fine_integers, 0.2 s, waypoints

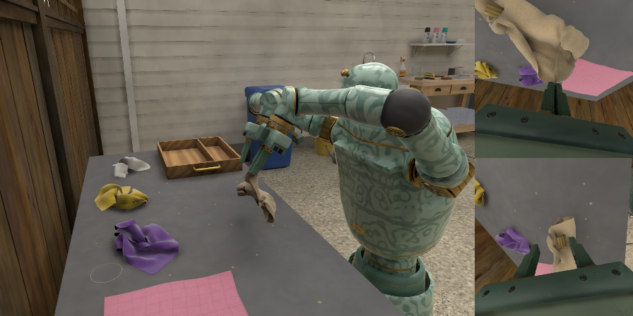R 504 -146 183, 40 10 -91, -91 13 -38, 55. L 570 38 233, 53 0 -85, 1 100 0, 2. Base. Camera 886 816 563, -31 -89 -33, -94 33 0
50377,-14572,18304,-18363,20559,-2752,5539,56961,3796,23311,150,25844,-8,225,0,0,0

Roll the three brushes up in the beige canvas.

50504,-16317,18227,-19342,20853,-2307,5939,57082,4397,21092,148,26372,-25,303,-5,6,-1
